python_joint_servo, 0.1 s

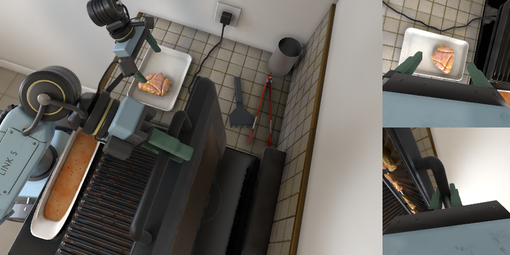R joints 73 31 -51 94 16 -85 -35, 660 -238 428, 89 -24 -39, 38 -11 92, 18. L joints 97 32 -125 96 58 -41 70, 558 147 118, 51 -14 -85, -27 -96 0, 110. Torso joints 451. Camera 646 -389 883, 6 40 -92, 100 4 8
right.servo_j([1.278, 0.540, -0.895, 1.648, 0.281, -1.491, -0.612])
right.gripper.move(0.018)
left.servo_j([1.687, 0.552, -2.175, 1.678, 1.005, -0.716, 1.222])
left.gripper.move(0.110)
torso.move(0.451)

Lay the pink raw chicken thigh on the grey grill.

right.servo_j([1.286, 0.528, -0.904, 1.587, 0.257, -1.430, -0.623])
right.gripper.move(0.001)
left.servo_j([1.686, 0.551, -2.175, 1.675, 1.008, -0.715, 1.219])
